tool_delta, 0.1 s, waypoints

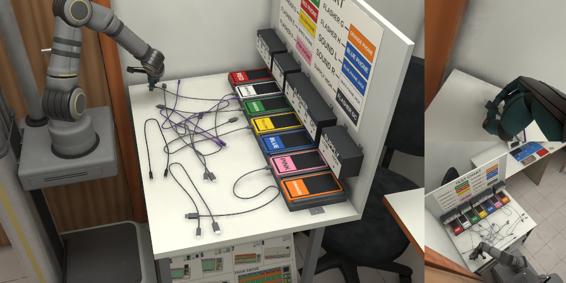R -235 929 1402, -18 98 3, 16 0 99, 3, tips 15 27 90, 15 48 92, 6 38 53. Base. Camera 1760, -1 65 76, 100 1 0

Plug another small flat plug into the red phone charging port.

R502511498493509524497t501508496i502493496m500500500
